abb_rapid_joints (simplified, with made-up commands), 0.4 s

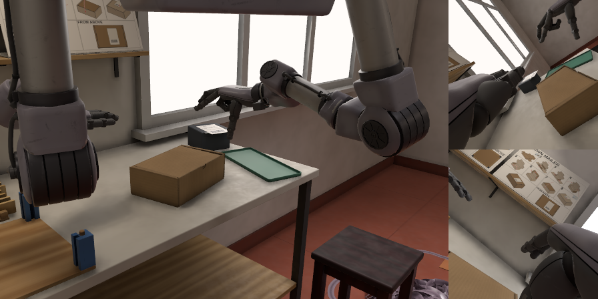R joints -18 17 123 51 -39 -35, 446 -218 203, 48 29 -83, 71 43 56, 96, tips 15 -12 123, 26 104 125, 5 106 126, -11 40 67, -27 38 60. L joints -5 -1 113 49 -70 -55, 447 107 163, 25 -34 -91, -53 74 -42, 29, tips 56 -104 74, 30 -143 97, 5 -153 102, -20 -145 98, -44 -122 86. Torso joints 578. Base. Camera -524 266 472, 84 -45 -31, -46 -89 3
T_ROB_R: MoveAbsJ [-17.9,16.7,122.6,50.6,-39.0,-35.3], v10, fine, tool0;
T_ROB_R: g_MoveTo 96.0;
T_ROB_R: Set_thumb [15.2,-12.4,122.9];
T_ROB_R: Set_index [25.8,104.3,124.8];
T_ROB_R: Set_middle [5.0,106.3,125.8];
T_ROB_R: Set_ring [-11.3,40.0,66.5];
T_ROB_R: Set_little [-27.1,37.7,59.8];
T_ROB_L: MoveAbsJ [-5.0,-0.9,113.2,48.9,-70.1,-55.5], v10, fine, tool0;
T_ROB_L: g_MoveTo 29.1;
T_ROB_L: Set_thumb [55.7,-103.8,74.4];
T_ROB_L: Set_index [30.3,-142.7,96.9];
T_ROB_L: Set_middle [5.0,-153.1,102.1];
T_ROB_L: Set_ring [-20.1,-144.7,97.7];
T_ROB_L: Set_little [-44.2,-121.7,85.6];
Set_torso [577.7];
Set_base [0.0,0.0,0.0];

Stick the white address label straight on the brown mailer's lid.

T_ROB_R: MoveAbsJ [-17.7,16.7,122.5,50.6,-39.0,-35.3], v150, fine, tool0;
T_ROB_R: Set_thumb [15.5,-12.0,123.8];
T_ROB_R: Set_index [26.3,106.1,124.6];
T_ROB_R: Set_middle [5.0,106.5,125.8];
T_ROB_R: Set_ring [-11.2,40.0,66.6];
T_ROB_R: Set_little [-26.6,37.3,60.4];
T_ROB_L: MoveAbsJ [-4.8,-1.0,113.1,48.8,-70.2,-55.4], v300, fine, tool0;
T_ROB_L: g_MoveTo 28.8;
T_ROB_L: Set_thumb [55.0,-104.1,74.1];
T_ROB_L: Set_index [30.6,-142.8,96.8];
T_ROB_L: Set_middle [5.0,-153.0,102.1];
T_ROB_L: Set_ring [-19.9,-144.6,97.8];
T_ROB_L: Set_little [-44.2,-121.3,85.8];
Set_base [59.0,19.8,-8.8];
